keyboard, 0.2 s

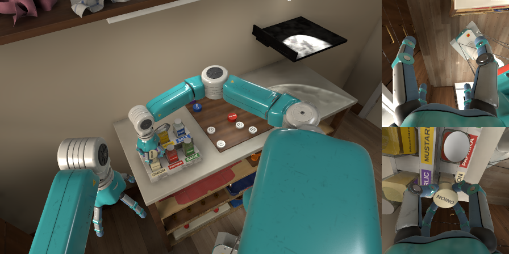R -193 785 553, 0 100 0, -14 0 -99, 39, tips 0 -25 122, 26 0 122, 0 28 122, -27 0 122. L -213 570 254, 0 100 0, 36 0 93, 126, tips 0 73 123, 73 0 123, 0 -73 123, -73 0 123. Base. Camera 1659, -4 75 66, 100 5 0

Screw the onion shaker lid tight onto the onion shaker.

R> e22 x15
